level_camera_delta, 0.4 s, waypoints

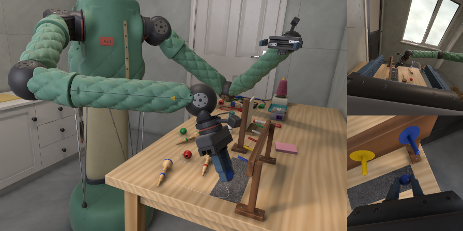R 157 340 596, 38 89 -26, -57 0 -82, 28. L 385 7 969, -57 7 -82, -82 -3 57, 110. Camera 1159, 1 29 96, 100 -5 0

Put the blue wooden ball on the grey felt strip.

R504534501500502500472 L499500500500500500500
